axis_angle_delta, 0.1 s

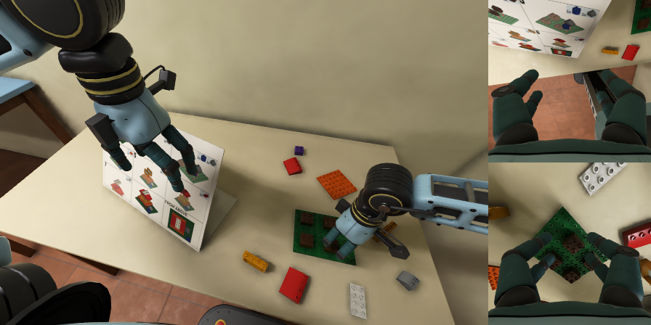R 362 -175 62, -3 -3 -100, -75 66 0, 48, tips 19 -33 131, 19 32 131, -19 32 131, -19 -32 130. L 302 210 311, 0 0 -100, -17 -99 0, 89, tips 19 53 131, 19 -52 131, -19 -52 131, -19 52 131. Base. Head 14 49. Camera 129 20 563, 64 16 -75, 24 -97 0

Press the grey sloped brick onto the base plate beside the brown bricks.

right position: -0.9 -5.8 1.9; rotation: 0.76 -0.58 -0.30 0.9; gripper: 4.7; thumb: 0.0 0.0 0.0; index: 0.0 -0.1 0.0; middle: 0.0 -0.1 0.0; ring: 0.0 0.0 0.0
left position: 0.0 0.0 0.0; thumb: 0.0 0.0 0.0; index: 0.0 -0.1 0.0; middle: 0.0 -0.1 0.0; ring: 0.0 0.1 0.0
base: 0.0 0.0 0.0
